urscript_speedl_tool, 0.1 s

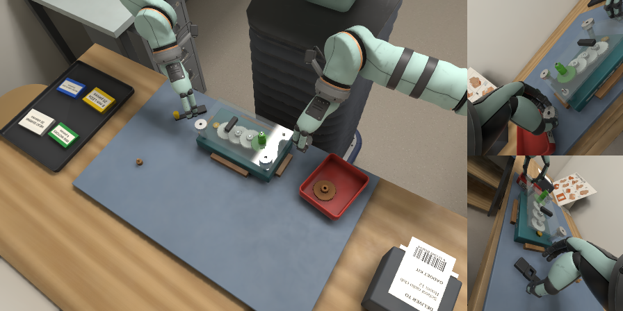R -175 678 544, 0 100 0, 31 0 -95, 55, tips 12 6 105, 18 73 106, 3 73 105. L 91 650 406, -1 100 1, 62 0 79, 20, tips 13 -22 104, 18 -55 105, 3 -54 105. Base. Camera 1558, -8 86 50, 100 10 0

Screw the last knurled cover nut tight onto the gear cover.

speedl(in_tool([0.000, 0.000, 0.000, 0.00, 0.00, 0.00]), a=5) # right
rq_move(80) # right
set_thumb([0.000, 0.000, 0.000]) # right
set_index([0.000, 0.000, 0.000]) # right
set_middle([0.000, 0.000, 0.000]) # right
speedl(in_tool([0.081, -0.016, -0.074, 0.01, -0.06, -0.69]), a=5) # left
rq_move(237) # left
set_thumb([0.000, 0.000, 0.000]) # left
set_index([0.000, 0.000, 0.000]) # left
set_middle([0.000, 0.000, 0.000]) # left
set_base([0.000, 0.000, 0.00])
